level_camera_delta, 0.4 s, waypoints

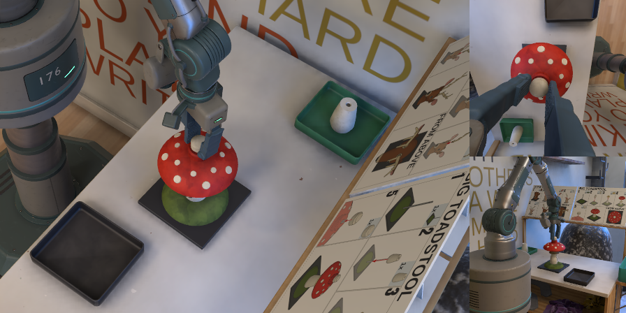R 18 1103 744, 0 100 0, -62 0 79, 30. Camera 1317, 7 84 54, 100 -8 0

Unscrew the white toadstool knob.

R495500487500388500489
